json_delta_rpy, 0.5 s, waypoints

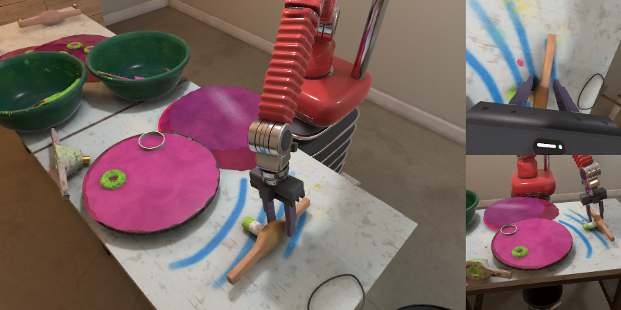R 592 349 37, -2 24 -97, -2 97 24, 54. Camera 1030 610 782, -50 -50 -70, -72 70 1

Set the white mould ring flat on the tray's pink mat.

{"arm": {"position": {"x": 7.3, "y": -67.1, "z": 87.3}, "rotation": {"roll": -1.8, "pitch": -0.1, "yaw": -1.9}, "grip": 0.73}}
